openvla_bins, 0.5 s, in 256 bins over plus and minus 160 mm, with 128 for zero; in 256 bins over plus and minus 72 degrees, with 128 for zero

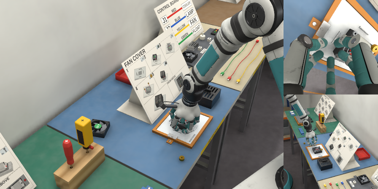R 162 126 1268, -10 67 73, 78 -40 47, 32, tips 0 -24 147, 23 -7 146, 14 20 147, -14 19 146, -23 -7 146. Base. Camera 922, -1 -80 -59

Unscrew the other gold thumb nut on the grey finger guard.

133 75 187 110 196 182 53 128 128 128 128 128 128 128 128 128 128 128 128 128 128 128 128 128 128
